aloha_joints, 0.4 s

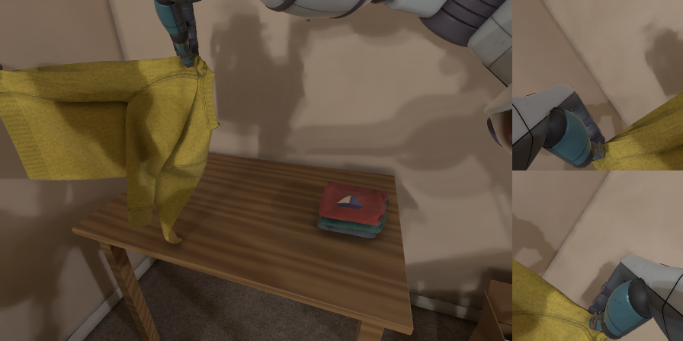R joints 158 6 -80 98 54 -104 88, 702 212 517, 50 -5 -86, 86 -7 50, 0, tips 19 45 154, 29 62 155, 6 64 155. L joints 104 68 -13 100 71 -81 11, 735 541 520, 50 -4 -86, -86 8 -50, 0, tips 19 -46 154, 26 -63 155, 6 -62 154. Torso joints 260. Base. Camera 139 238 551, 85 -23 -48, -29 -96 -5
[1.819, 1.189, -0.224, 1.739, 1.231, -1.408, 0.196, 0.00, 0.019, -0.046, 0.154, 0.026, -0.063, 0.155, 0.006, -0.062, 0.154, 2.753, 0.105, -1.399, 1.714, 0.944, -1.813, 1.529, 0.00, 0.019, 0.045, 0.154, 0.029, 0.062, 0.155, 0.006, 0.064, 0.155, 0.260, 0.000, 0.000, 0.000]

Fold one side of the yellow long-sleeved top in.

[1.893, 1.207, -0.208, 1.714, 1.233, -1.440, 0.183, 0.00, 0.024, -0.075, 0.142, 0.028, -0.043, 0.146, 0.007, -0.053, 0.150, 2.803, 0.064, -1.364, 1.667, 0.931, -1.807, 1.491, 0.00, 0.025, 0.074, 0.143, 0.028, 0.043, 0.147, 0.007, 0.055, 0.150, 0.261, 0.000, 0.000, 0.000]
